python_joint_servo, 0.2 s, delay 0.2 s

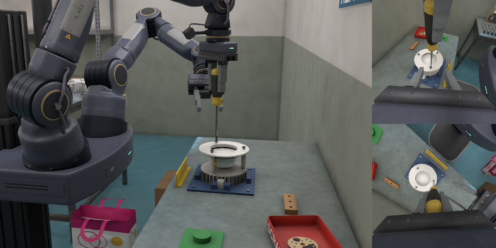R joints -61 43 -32 78 6 74 168, 432 68 251, 0 1 -100, -69 72 1, 29. L joints 72 41 75 122 -9 34 -76, 405 129 182, 22 -79 -57, -96 -27 0, 52. Torso joints 505. Base. Camera 543 -1013 415, -17 95 -24, 98 18 0
right.servo_j([-1.057, 0.757, -0.565, 1.366, 0.101, 1.297, 2.934])
right.gripper.move(0.029)
left.servo_j([1.253, 0.713, 1.308, 2.127, -0.152, 0.592, -1.328])
left.gripper.move(0.052)
torso.move(0.505)
base.move(0.000, 0.000, 0.000)

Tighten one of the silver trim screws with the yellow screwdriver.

right.servo_j([-1.050, 0.757, -0.557, 1.343, 0.095, 1.326, 2.908])
right.gripper.move(0.000)
